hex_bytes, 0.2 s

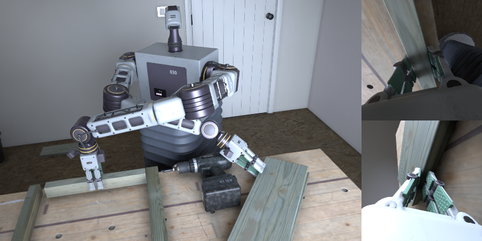R 245 747 944, 74 56 -38, -50 83 26, 17. L -367 761 928, 0 100 1, -15 -1 99, 36. Camera 798, -3 49 87, 100 6 0

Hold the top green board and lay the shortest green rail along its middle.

8048027FE800800800E0680C7FF641800800800FEE
